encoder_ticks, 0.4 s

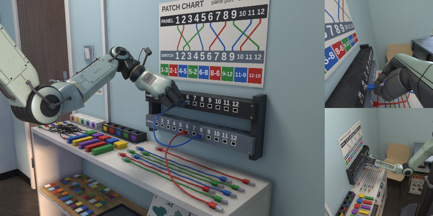R joints -86 28 86 -53 -94 121, 315 628 229, 38 58 -72, 83 -55 0, 0, tips 17 46 148, 22 64 150, 8 52 82, -13 48 73. Torso joints 701. Base. Camera 698 -254 411, -45 87 -20, 89 45 0
1067,2370,3026,1444,979,3424,0,17,46,148,22,64,150,8,52,82,-13,48,73,701,0,0,2048

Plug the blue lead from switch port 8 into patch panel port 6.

1073,2400,2969,1448,1000,3441,0,25,85,129,30,26,129,8,52,78,-13,50,68,701,0,0,2048
